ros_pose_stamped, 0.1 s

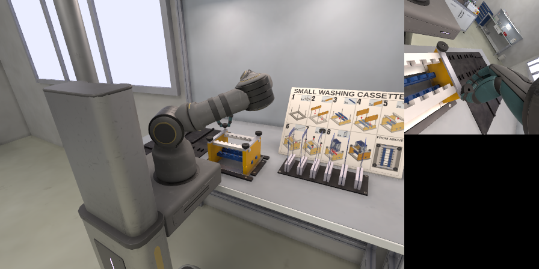R 425 21 135, 0 0 -100, -41 91 0, 19, tips 13 24 106, 19 56 105, 4 56 105. Base. Camera -394 -447 502, 74 54 -40, 56 -82 -8
pose: {position: {x: 0.4245, y: 0.0211, z: 0.1347}, orientation: {x: 0.208, y: -0.978, z: -0.001, w: 0.001}}
gripper: {position: 0.0195}
thumb: {thumb_x: 0.0127, thumb_y: 0.0239, thumb_z: 0.1057}
index: {index_x: 0.0188, index_y: 0.0563, index_z: 0.1053}
middle: {middle_x: 0.0042, middle_y: 0.0557, middle_z: 0.1054}
base: {forward: 0.0000, left: 0.0000, turn_left: 0.000}

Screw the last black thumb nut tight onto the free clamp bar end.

pose: {position: {x: 0.4242, y: 0.0213, z: 0.1322}, orientation: {x: 0.208, y: -0.978, z: -0.001, w: 0.000}}
gripper: {position: 0.0049}
thumb: {thumb_x: 0.0151, thumb_y: 0.0454, thumb_z: 0.0991}
index: {index_x: 0.0171, index_y: 0.0432, index_z: 0.1010}
middle: {middle_x: 0.0043, middle_y: 0.0494, middle_z: 0.1031}
base: {forward: 0.0000, left: 0.0001, turn_left: 0.000}
